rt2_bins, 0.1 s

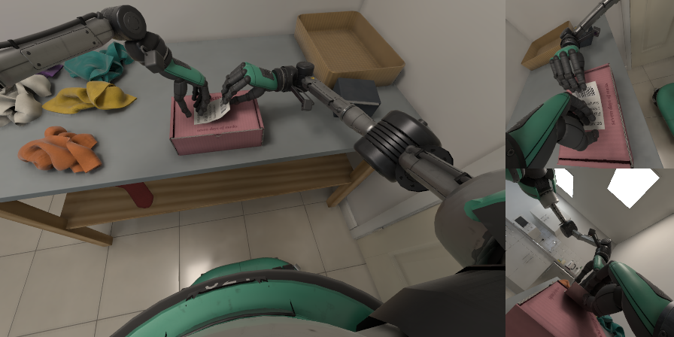R 558 -47 901, -4 85 -53, -12 52 84, 0, tips 15 40 123, 20 53 125, 4 50 125, -12 47 121, -27 49 109. L 547 45 888, -16 13 -98, -33 93 18, 15, tips 15 -32 124, 21 -62 125, 4 -62 126, -12 -62 122, -27 -64 109. Base. Camera 122 -16 1284, 49 -12 -86, -20 -98 2

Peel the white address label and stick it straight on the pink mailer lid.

0 128 128 128 128 128 128 255 128 128 128 128 128 128 128 128 128 128 128 128 128 128 128 127 127 123 128 128 128 214 128 128 128 128 128 128 128 128 128 128 128 128 128 128 128 128 128 128
